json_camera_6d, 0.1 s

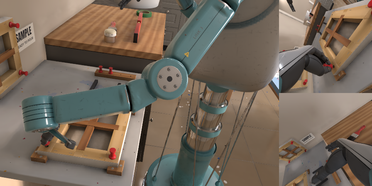R -43 -395 1026, -48 78 -39, -68 -6 73, 96, tips 15 -12 123, 21 106 124, 4 106 125. L -272 133 687, -45 72 53, -10 55 -83, 5, tips 15 -37 124, 24 -55 125, 6 -57 126. Base. Camera 579, 10 -83 -54
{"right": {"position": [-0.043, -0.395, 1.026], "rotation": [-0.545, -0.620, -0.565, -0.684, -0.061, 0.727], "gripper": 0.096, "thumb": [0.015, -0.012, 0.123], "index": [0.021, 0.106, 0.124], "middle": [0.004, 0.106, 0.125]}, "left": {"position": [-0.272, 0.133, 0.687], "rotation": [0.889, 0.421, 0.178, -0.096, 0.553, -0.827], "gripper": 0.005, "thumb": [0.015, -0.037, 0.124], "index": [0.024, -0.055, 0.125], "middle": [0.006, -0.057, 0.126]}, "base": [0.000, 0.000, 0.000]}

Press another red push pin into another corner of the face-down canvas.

{"right": {"position": [-0.043, -0.395, 1.026], "rotation": [-0.545, -0.620, -0.565, -0.684, -0.061, 0.727], "gripper": 0.096, "thumb": [0.015, -0.012, 0.123], "index": [0.021, 0.106, 0.124], "middle": [0.004, 0.106, 0.125]}, "left": {"position": [-0.272, 0.141, 0.692], "rotation": [0.889, 0.421, 0.178, -0.096, 0.552, -0.828], "gripper": 0.000, "thumb": [0.014, -0.048, 0.121], "index": [0.023, -0.052, 0.124], "middle": [0.006, -0.050, 0.123]}, "base": [0.000, 0.000, 0.000]}
